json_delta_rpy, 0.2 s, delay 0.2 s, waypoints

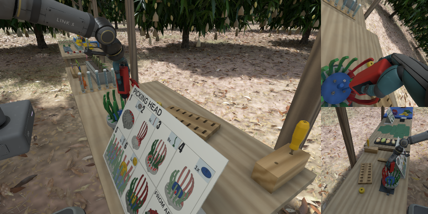R 530 -9 253, 3 -2 -100, 69 72 0, 35, tips 14 14 105, 20 62 105, 5 62 105. Base. Camera 327 -677 479, 44 77 -46, 87 -49 0

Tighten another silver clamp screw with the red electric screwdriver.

{"arm": {"position": {"x": -0.1, "y": -0.6, "z": -4.2}, "rotation": {"roll": -0.1, "pitch": -0.2, "yaw": 0.1}, "grip": 0.25, "thumb": {"thumb_x": 2.9, "thumb_y": 39.0, "thumb_z": -15.0}, "index": {"index_x": -1.8, "index_y": -18.1, "index_z": -5.0}, "middle": {"middle_x": -0.5, "middle_y": -20.0, "middle_z": -8.0}}, "base": {"forward": -0.7, "left": 0.6, "turn_left": 0.0}}
